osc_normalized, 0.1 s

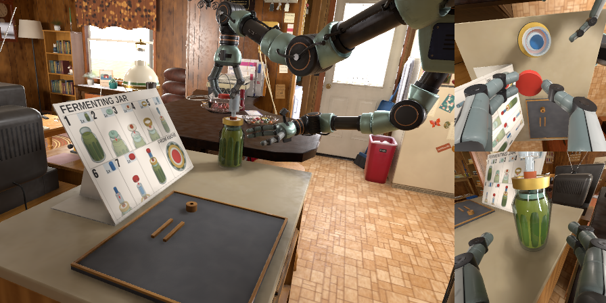R 595 -25 106, 54 81 -23, 83 -56 0, 115, tips 0 -67 145, 12 65 147, -12 65 147. L 647 112 270, 1 1 -100, -98 -19 -1, 34, tips 0 25 145, 12 -25 147, -12 -26 147. Base. Camera 6 908 399, 58 -75 -31, -78 -63 6

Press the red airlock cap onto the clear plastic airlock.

[0.000, 0.000, 0.000, 0.000, 0.000, 0.000, -0.83, 0.000, 0.000, 0.000, 0.000, 0.000, 0.000, 0.000, 0.000, 0.000, 0.003, -0.054, 0.030, -0.011, 0.005, -0.052, 0.70, 0.000, 0.000, 0.000, 0.000, 0.000, 0.000, 0.000, 0.000, 0.000, 0.000, 0.000, 0.000]
